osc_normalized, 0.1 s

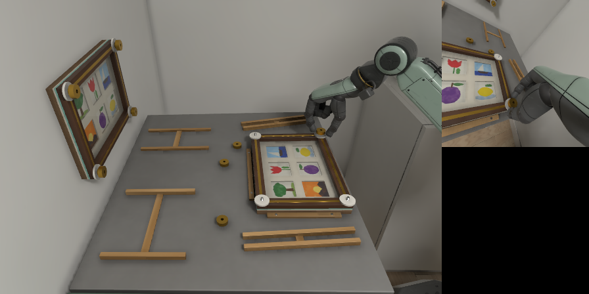R 566 81 833, 3 0 -100, 99 11 3, 15, tips 17 33 149, 25 79 150, 8 54 84, -13 50 75. Base. Camera 186 765 1306, 63 -52 -58, -66 -75 -4

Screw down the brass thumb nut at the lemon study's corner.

[0.000, 0.000, 0.000, 0.000, 0.000, 0.000, 0.91, -0.022, 0.020, -0.003, 0.024, -0.019, -0.003, 0.000, 0.000, 0.000, 0.000, 0.000, 0.000, 0.000, 0.000, 0.000]
